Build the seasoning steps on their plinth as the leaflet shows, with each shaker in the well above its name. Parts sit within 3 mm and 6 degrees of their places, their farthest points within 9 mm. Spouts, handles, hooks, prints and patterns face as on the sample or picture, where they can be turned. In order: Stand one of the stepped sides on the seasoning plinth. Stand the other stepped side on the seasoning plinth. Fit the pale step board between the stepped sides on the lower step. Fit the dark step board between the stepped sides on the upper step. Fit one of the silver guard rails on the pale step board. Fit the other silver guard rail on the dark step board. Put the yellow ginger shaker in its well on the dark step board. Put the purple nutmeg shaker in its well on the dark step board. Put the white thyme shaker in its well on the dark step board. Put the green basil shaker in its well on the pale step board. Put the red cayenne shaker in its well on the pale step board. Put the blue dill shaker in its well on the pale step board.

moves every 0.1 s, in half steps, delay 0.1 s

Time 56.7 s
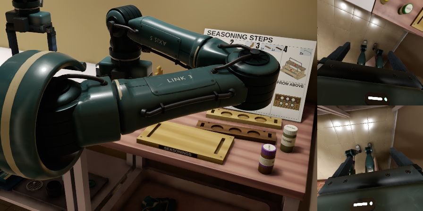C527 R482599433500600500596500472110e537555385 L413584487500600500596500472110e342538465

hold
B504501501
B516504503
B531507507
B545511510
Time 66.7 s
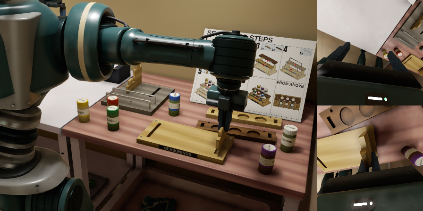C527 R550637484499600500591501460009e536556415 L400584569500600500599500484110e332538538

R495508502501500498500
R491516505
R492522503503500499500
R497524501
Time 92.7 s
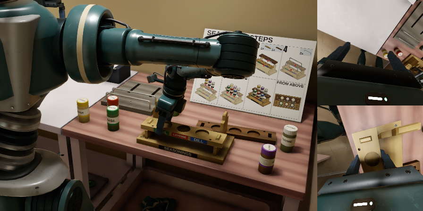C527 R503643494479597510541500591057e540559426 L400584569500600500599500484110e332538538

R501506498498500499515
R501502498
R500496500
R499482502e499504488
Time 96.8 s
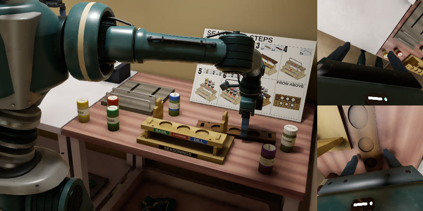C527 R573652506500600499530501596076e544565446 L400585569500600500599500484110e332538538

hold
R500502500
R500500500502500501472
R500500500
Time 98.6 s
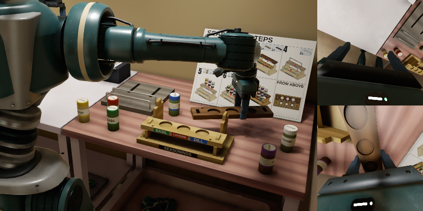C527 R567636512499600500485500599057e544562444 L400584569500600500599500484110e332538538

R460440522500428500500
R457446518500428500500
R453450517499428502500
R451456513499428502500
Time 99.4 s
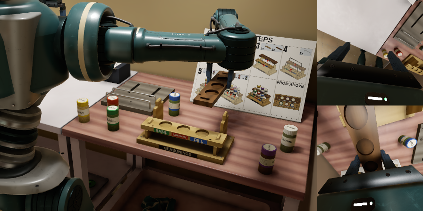C527 R548615518500600500407500537057e544561444 L400584569500600500599500484110e332538538

R431496483499430502500
R434502482499430502500
R438508482499428502500
R444512482500428500500
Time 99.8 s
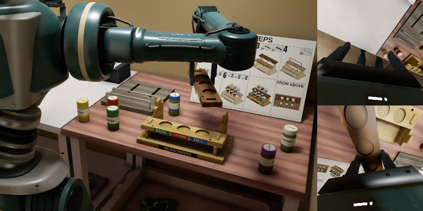C527 R534614515500600500401500485057e544560441 L400584569500600500599500484110e332538538

R455514483500428500500
R465516485499428502500
R474514489499430502500
R482514492500432500500
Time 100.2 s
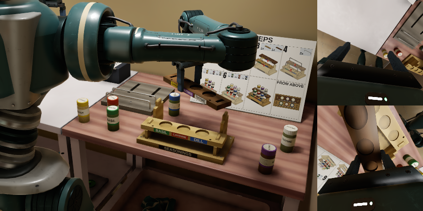C527 R524617511500600500422500437057e544560440 L400584569500600500599500484110e332538538

R489510495500442500500
R495506498500456500500
R498502499500474500500
R500502500500488500500
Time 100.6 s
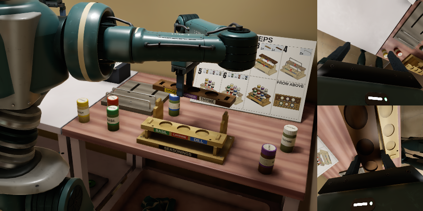C527 R521619510500600500454499411057e543560439 L400584569500600500599500484110e332538538

R500502500
R500504500
R500504500
hold
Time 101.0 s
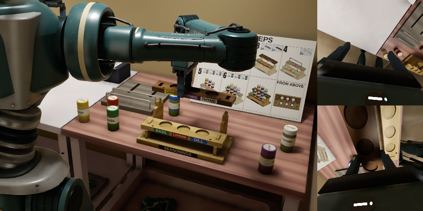C527 R521619510499600500459499409057e543560439 L400584569500600500599500484110e332538538

hold
hold
R497500488
R492506474501498498500
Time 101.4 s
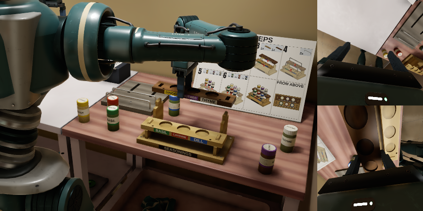C527 R521620510499600500459499409057e543560439 L400584569500600500599500484110e332538538

R491516470
R491526476
R495528487
R498528495
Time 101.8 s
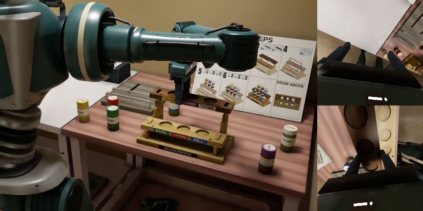C527 R519624505500600500460500408057e543558435 L400584569500600500599500484110e332538538

R501526498
R500526500
R501526498
R501532498
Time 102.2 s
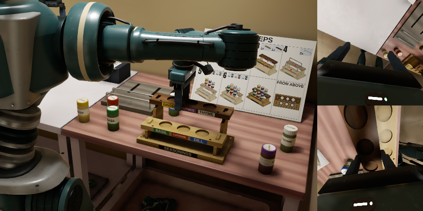C527 R519628504500600500460501408057e543558435 L400584569500600500599500484110e332538538

R502534496497500501500
R500528496
R500528496
R500528496
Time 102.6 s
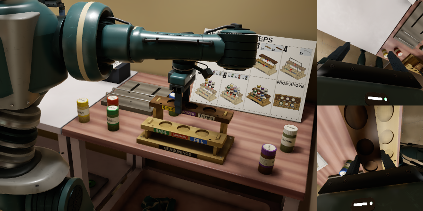C527 R519631504501600500460500408057e543559436 L400584569500600500599500484110e332538538

hold
hold
R501514498
R501506498501500503515
R500504500
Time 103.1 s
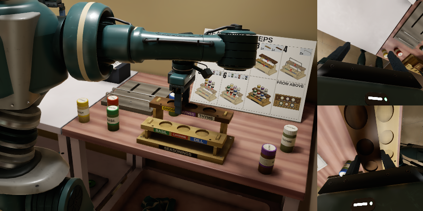C527 R519631504501600499460500408058e543559437 L400585569500600500599500484110e332538538

R499494502
R499480502
R499468502
R497458507
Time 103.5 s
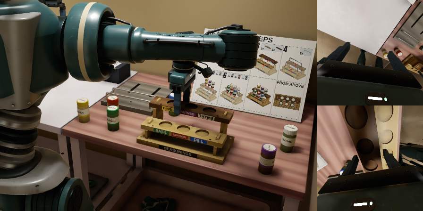C527 R519629504500600500460500408072e543559436 L400584569500600500599500484110e332538538

R487454519499500502460
R466458542499500502460
R449466565499500502460
R438482582
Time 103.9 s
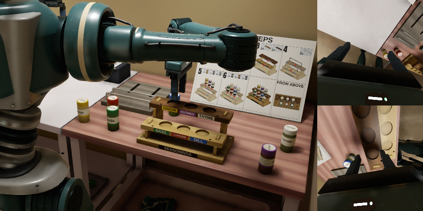C527 R515620510499600499460499408052e544560440 L400584569500600500599500484110e332538538

R435496589
R435508589e483530617
R435514589
R435520589
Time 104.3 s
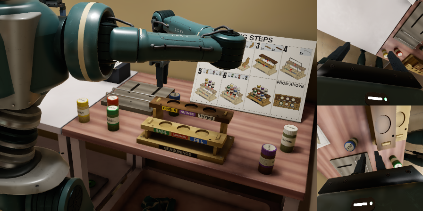C527 R502620529499600499460499408026e542567463 L400584569500600500599500484110e332538538

R435526587
R438528586
R438530586501502503500
R441534585
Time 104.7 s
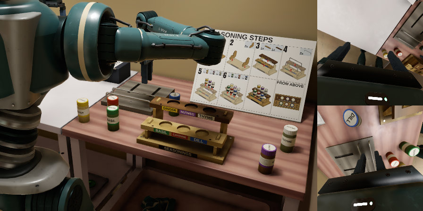C527 R488625547499600499460498408026e534573485 L400584569500600500599500484110e332538538

R445536581
R456534566
R466530546
R482520525
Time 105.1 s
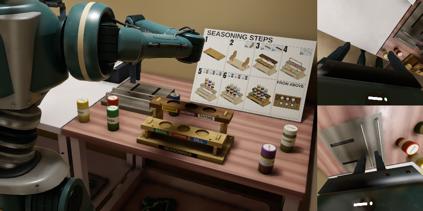C527 R478632563498600499459498409026e522577501 L400584569500600500599500484110e332538538

R496510509
hold
hold
R500500500
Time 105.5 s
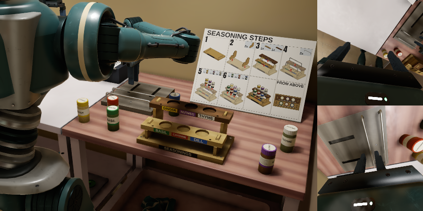C527 R477634565498600499459498409026e519579503 L400584569500600500599500484110e332538538

hold
R500502500
R500512500501500498500
R501526498
R501540498501498498500
R503548499
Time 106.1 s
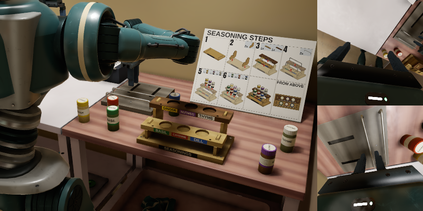C527 R476636565499600500459499409026e519580503 L400584569500600500599500484110e332538538

R500544500
R500536500
R500522500
hold
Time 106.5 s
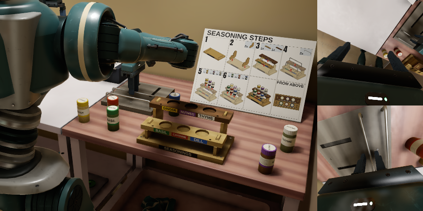C527 R477645565499600500460499408026e518583502 L400584569500600500599500484110e332538538

R500502500
R500500500500500500474
hold
hold
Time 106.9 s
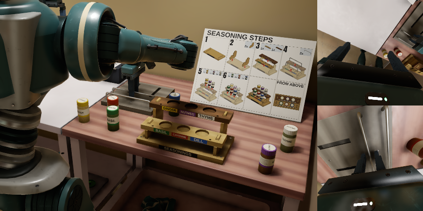C527 R477647565499600500460499409021e518584502 L400584569500600500599500484110e332538538

hold
hold
hold
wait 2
R500484500
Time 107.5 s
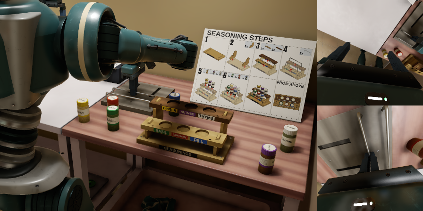C527 R477647565499600500460499409004e518584502 L400584569500600500599500484110e332538538

R501466498
R504442491
R510428476
R521422457
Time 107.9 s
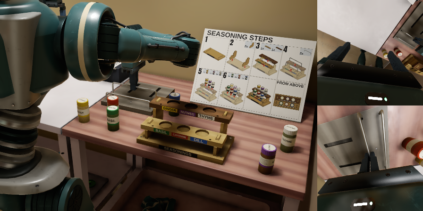C527 R477638563499600500460500409004e519581502 L400584569500600500599500484110e332538538

R531426435
R537436420500502500500
R540444413
R543452407
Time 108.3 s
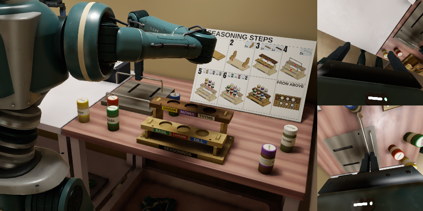C527 R484624549499600501459500409004e529575492 L400584569500600500599500484110e332538538

R546458406
R547466403
R548472401500500500500
R548478401
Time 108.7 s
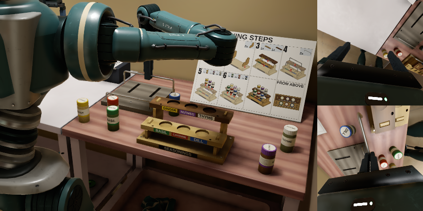C527 R493615529500600501459501409004e539569474 L400584569500600500599500484110e332538538

R549486399
R551494400498500499500
R552504401
R552516403
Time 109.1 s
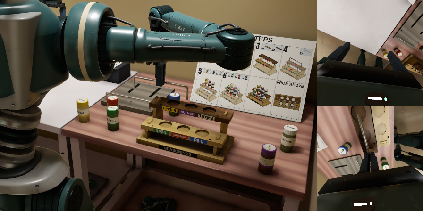C527 R503613509500600501459501409004e544562449 L400584569500600500599500484110e332538538

R551528404e474458366
R550540411
R548550421501500498500
R538552438
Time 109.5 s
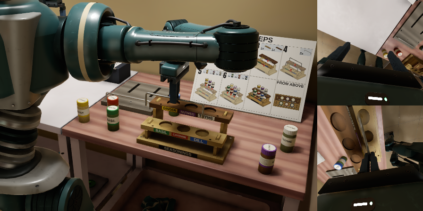C527 R513620489500600501459501409004e539553422 L400584569500600500599500484110e332538538

R525544458
R513528480
R505512493
R500506500
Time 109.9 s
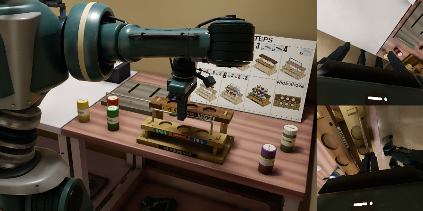C527 R518628482500600501459501409004e534548412 L400584569500600500599500484110e332538538

R500508500
R500506500
R500502500
hold
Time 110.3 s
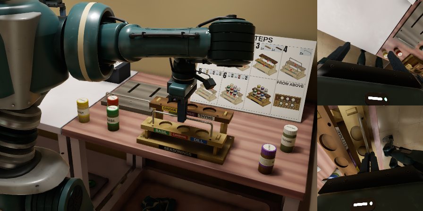C527 R518629482500600501459501409004e534548413 L400584569500600500599500484110e332538538

R500500500
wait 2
R499502502
R499506502
R497508501
R497508501
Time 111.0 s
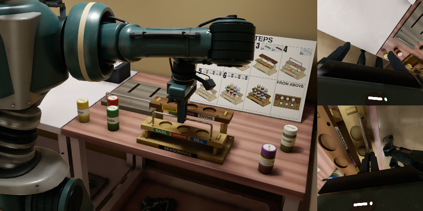C527 R518630482500600501459501409004e535548414 L400584569500600500599500484110e332538538

R497510501
R500510500
R500510500
R500510500
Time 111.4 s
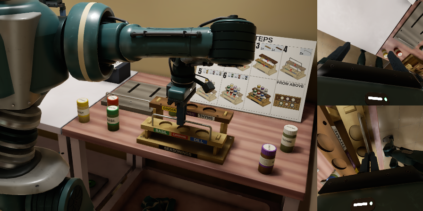C527 R517632482500600501459501409004e535549415 L400584569500600500599500484110e332538538

R500512500500500500500
R500512500
R500512500
R500512500
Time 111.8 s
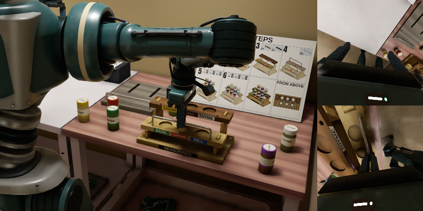C527 R517634482500600502459501409004e535549415 L400584569500600500599500484110e332538538

R501514498
R499516497
R499518497
R502502501500500500500
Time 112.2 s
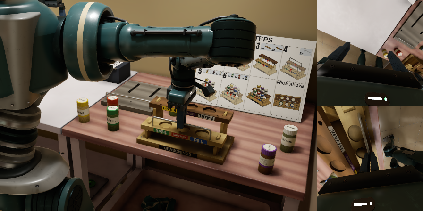C527 R517634482500600502459502409004e536549415 L400584569500600500599500484110e332538538

hold
hold
R500500500
hold
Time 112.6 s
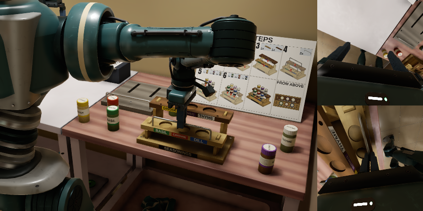C527 R517634482500600502459502409004e536549415 L400584569500600500599500484110e332538538

hold
R500500500500500500517
R498502499
hold
R500500500
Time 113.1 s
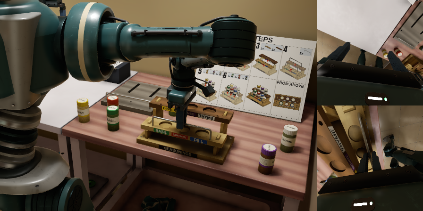C527 R517634482500600502459502409017e536549415 L400584569500600500599500484110e332538538

hold
R500490500
R500476500
R496462505
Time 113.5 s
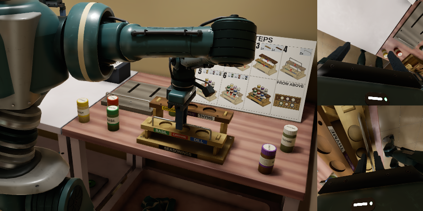C527 R517634482500600502459502409021e535549415 L400584569500600500599500484110e332538538

R489454515497500501505
R477454538
R459458563
R447470581
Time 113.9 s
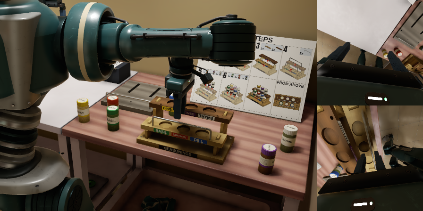C527 R515625486500600501459501409026e536549416 L400584569500600500599500484110e332538538

R441482590497500501500
R438496591
R438504591
R438510591
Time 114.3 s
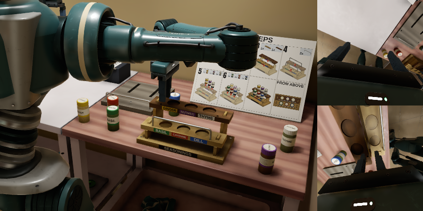C527 R504621503500600500459499409026e544560440 L400584569500600500599500484110e332538538

R438514591e486542625
R439518589
R441520590500500500500
R442524588
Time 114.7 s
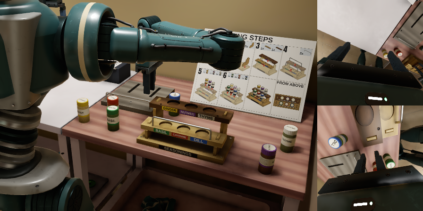C527 R491623522500600500459499409026e541570467 L400584569500600500599500484110e332538538

R442526588
R442526588
R443528584
R452530570
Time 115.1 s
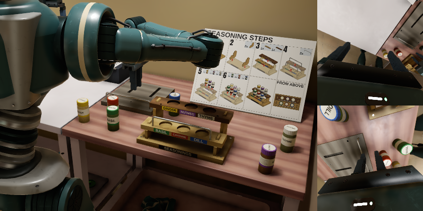C527 R479628541499600499459499409026e532576488 L400584569500600500599500484110e332538538

R463528554
R478520534
R491512516
hold
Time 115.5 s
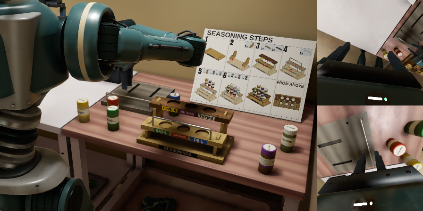C527 R471634553499600499459499409026e523580499 L400584569500600500599500484110e332538538

hold
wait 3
R502500501
hold
hold
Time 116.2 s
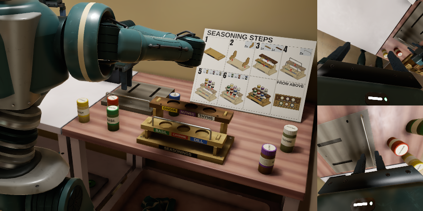C527 R471634553499600499459499409026e522580499 L400584569500600500599500484110e332538538

hold
R502510501
R503524499
R503538497
R503544499500498500500
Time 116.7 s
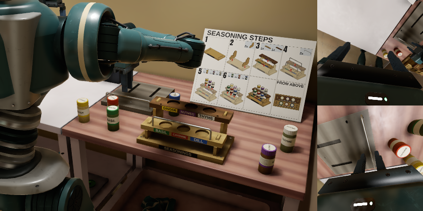C527 R471638553499600499459499409026e522581499 L400584569500600500599500484110e332538538

R502544501
R500536500
R500520500
R500508500
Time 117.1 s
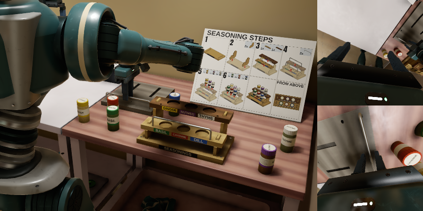C527 R472646553499600499460499408026e522584498 L400584569500600500599500484110e332538538

hold
hold
R500500500500500500474
hold
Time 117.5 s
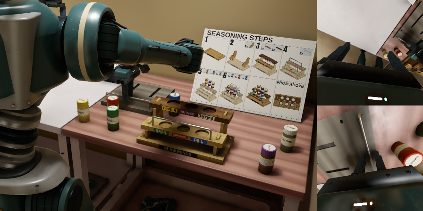C527 R472646553499600499460499408026e521585498 L400584569500600500599500484110e332538538

hold
hold
hold
hold
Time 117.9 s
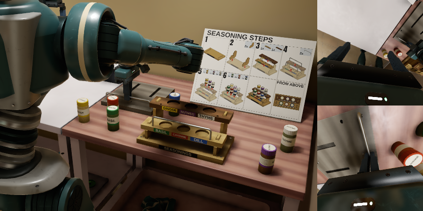C527 R472646553499600499460499408004e521585498 L400584569500600500599500484110e332538538

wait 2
R500486500
R501470498
R504458495
R509454489
